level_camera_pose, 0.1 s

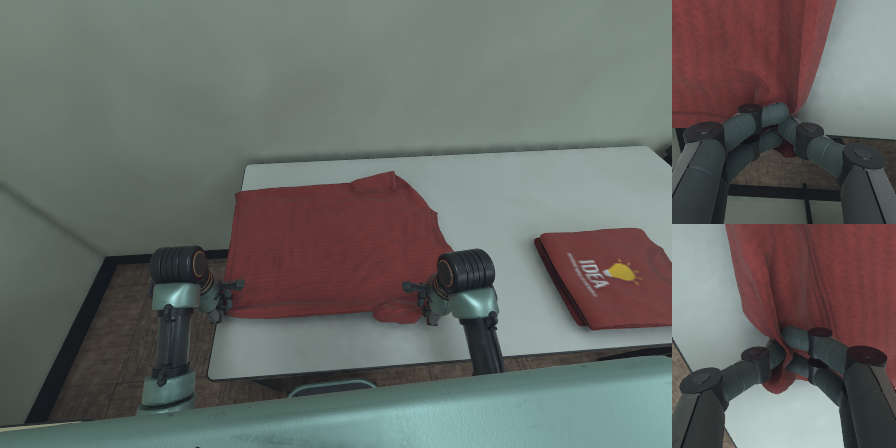R 223 656 214, 0 100 5, 11 -5 99, 0, tips 0 -6 143, 12 6 144, -12 7 144. L -282 669 218, 0 100 0, 10 0 -99, 0, tips 0 4 142, 12 -5 144, -12 -7 145. Base. Head -6 54. Camera 710, 0 81 58, 100 0 0
R556664304500600505511495599000t500500500i500500500m500500500 L429667305500600500510500401000t500500500i500500500m500500500 B500500500 E500500

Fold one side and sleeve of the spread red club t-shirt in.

R556662306500600508509493599000t500523486i500484492m500482491 L429666306500600501510501401000t500478486i500517491m500518491
